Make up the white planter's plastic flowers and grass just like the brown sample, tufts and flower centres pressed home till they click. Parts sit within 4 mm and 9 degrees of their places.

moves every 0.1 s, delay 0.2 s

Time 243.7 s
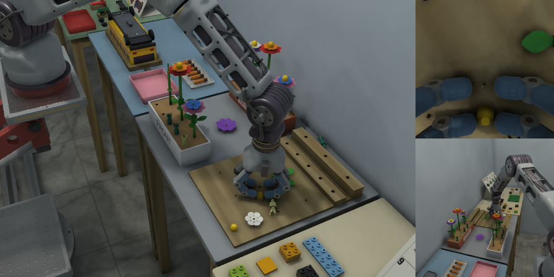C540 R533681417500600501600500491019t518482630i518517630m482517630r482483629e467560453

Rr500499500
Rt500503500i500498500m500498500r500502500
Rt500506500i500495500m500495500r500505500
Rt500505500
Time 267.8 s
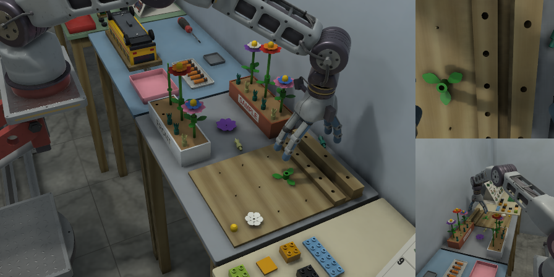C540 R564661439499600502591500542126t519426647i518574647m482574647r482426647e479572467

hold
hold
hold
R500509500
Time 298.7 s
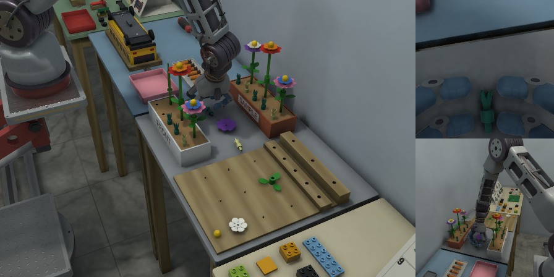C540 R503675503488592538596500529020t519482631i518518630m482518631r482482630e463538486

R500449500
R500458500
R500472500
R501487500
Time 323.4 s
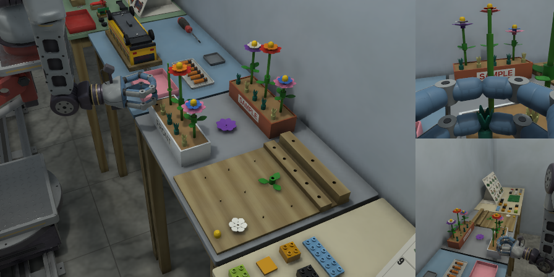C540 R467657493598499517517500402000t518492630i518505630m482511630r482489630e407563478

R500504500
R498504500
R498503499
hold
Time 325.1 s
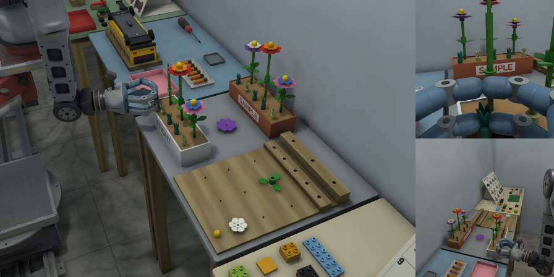C540 R468662493598499517517500402000t518492630i518505630m482511630r482488630e409568477

R500501500t500492501i500511501m500506500r500495500
Rr500495500
Ri500506500
hold
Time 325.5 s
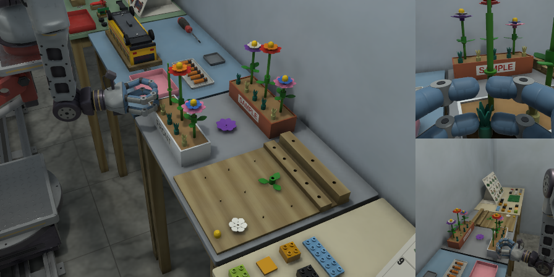C540 R467662493598499517517500402008t518487631i518511630m482514630r482486630e409568477

R498499500
R491496499
R484491497
R483482496
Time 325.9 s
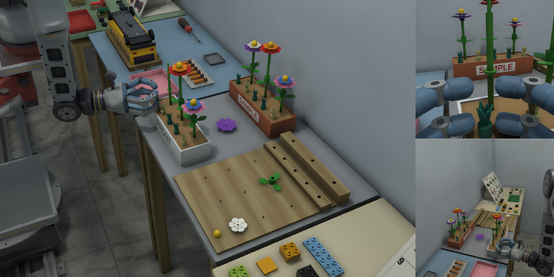C540 R467662493598499517517500402017t518484631i518517630m482517630r482483630e409568477

R486476498
R492475499
R497479500
R500488500
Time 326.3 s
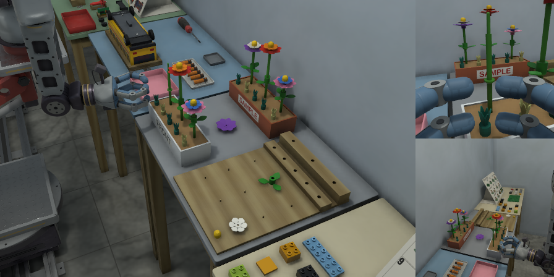C540 R461655492599499517517500401017t518484631i518517630m482517630r482483631e402561476

hold
hold
hold
B500498500
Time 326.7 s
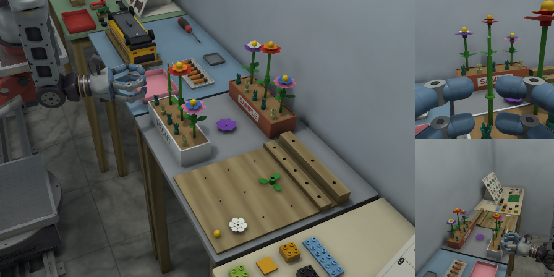C540 R460649492598499517517500401017t518484631i518517630m482517630r482483631e400555478

B500491500
B500478500
B500464500
B501451500
B501443500
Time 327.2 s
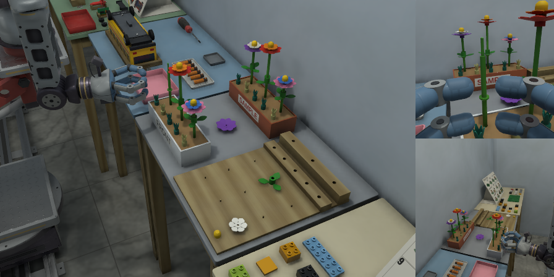C540 R462649488599499517517500401017t518484631i518517630m482517630r482483631e401555474

B500439500
B499439500
B500442500
B501449500
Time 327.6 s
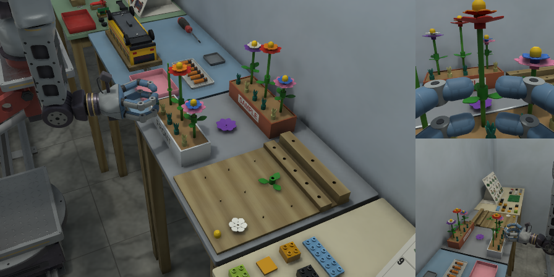C540 R473650465599499517517500401017t518484631i518517630m482517630r482483631e413555448

B500459500
B500472500
B500487500
hold
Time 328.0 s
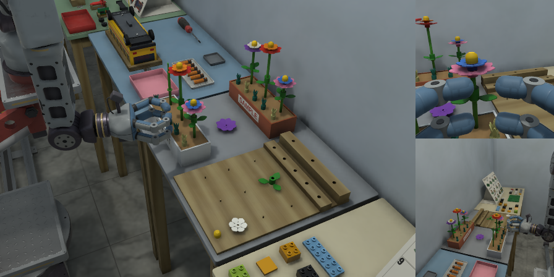C540 R481650448598499517517500402017t518484631i518517630m482517630r482483631e420555434

hold
hold
hold
hold
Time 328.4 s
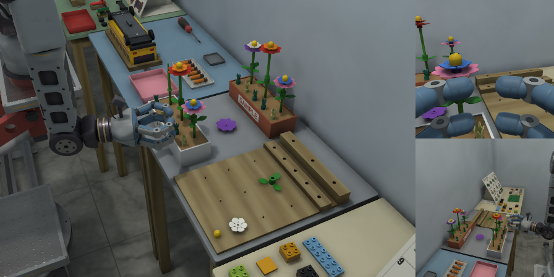C540 R482650445598499517517500402017t518484631i518517630m482517630r482483631e421555431

R502492497499497503500t501498499i500502500m500502500r500499500
R505483493498492507500r500498500
R513476490496484513500t500498500
R521476489494477520500r500499500
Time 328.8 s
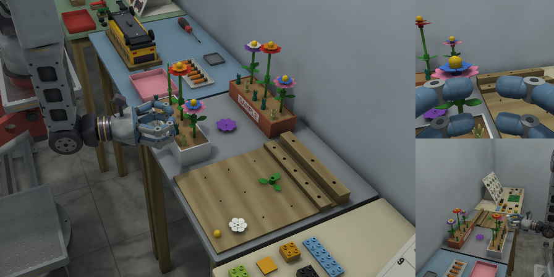C540 R483646443597504522522499403020t519482630i518518630m482518630r482482631e419549434

R529482489489472525500
R533491490484470527500
R536499493480469526500
R536504495477469524500
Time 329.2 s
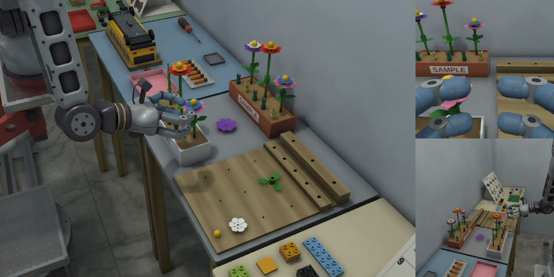C540 R493640440575539553558499418022t518481631i518519631m482519630r482481631e420534447

R536507496475469522500
R535507496473469519500
R533509496471469515500
R532510496469468511500
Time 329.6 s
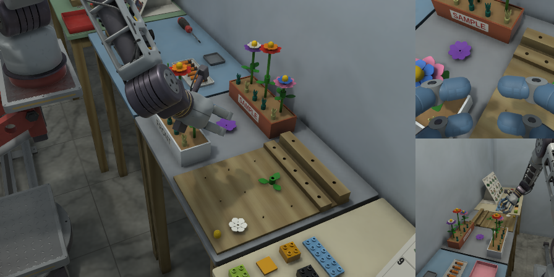C540 R507643438530577556588500452022t518481631i518519631m482519630r482481631e435537456

R532515495469468507500
R533522494470467504500
R534530492471465500500
R534535491473464497500
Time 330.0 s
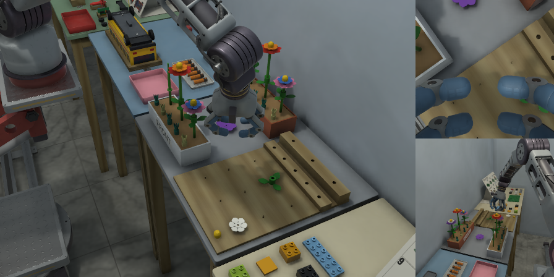C540 R521650434501597523600499498022t518481631i518519631m482519630r482481631e450544465

R531537491476466494500
R527535492480470492500
R520527493485477493500
R512519495491485495500
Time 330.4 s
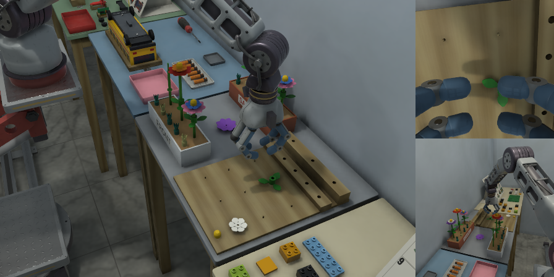C540 R533662429504600492592500540022t518481631i518519631m482519630r482481631e458551471

R505510498496493497500
hold
R499501500499499500500
hold
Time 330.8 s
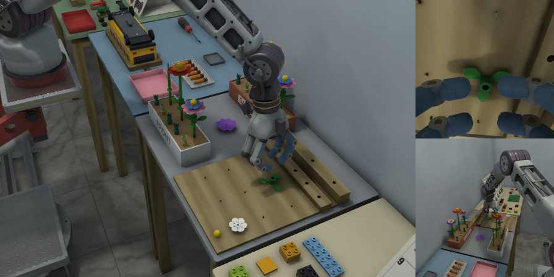C540 R539668428513598482582500557022t518481631i518519631m482519630r482481631e460554473

R499501500500500500500
R499502500
R500508500
R500515500
